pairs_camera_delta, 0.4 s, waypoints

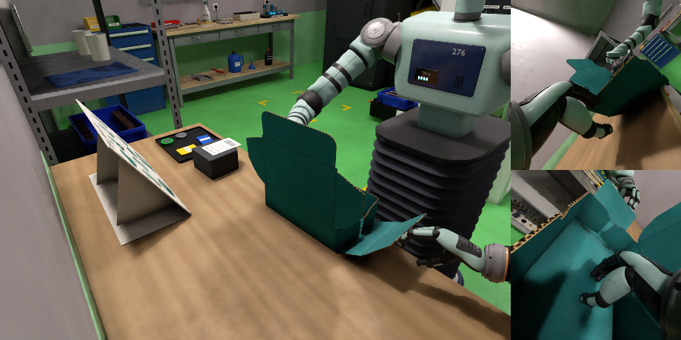R 149 103 862, 4 85 52, 42 46 -79, 33, tips 12 15 104, 18 60 105, 4 60 105. L 315 163 628, -56 44 70, 63 77 2, 40, tips 12 -13 104, 17 -65 105, 3 -66 105. Base. Camera 1355, -4 -85 -52

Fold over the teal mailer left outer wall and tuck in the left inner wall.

R: position x=-2 y=+7 z=+8 rotation rx=+0.0 ry=+0.0 rz=-0.2 grip=-2 thumb thumb_x=+0 thumb_y=+0 thumb_z=+1 index index_x=+0 index_y=-2 index_z=+0 middle middle_x=+0 middle_y=+0 middle_z=+0 | L: position x=-55 y=-64 z=+29 rotation rx=+0.3 ry=+4.0 rz=+2.8 grip=-1 thumb thumb_x=+0 thumb_y=+0 thumb_z=+0 index index_x=+0 index_y=-1 index_z=+0 middle middle_x=+1 middle_y=+0 middle_z=+0 | base forward=+0 left=+0 turn_left=+0.0
